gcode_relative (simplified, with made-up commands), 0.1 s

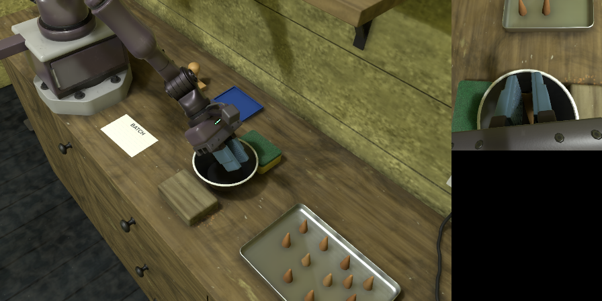R 508 75 885, 71 14 -69, 20 -98 1, 15. Camera 892 -290 1493, -51 45 -74, 65 76 1

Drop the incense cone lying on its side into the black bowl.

G91 G1 X-1.8 Y2.0 Z-7.9 A0.0 B0.0 C0.0 S11.0
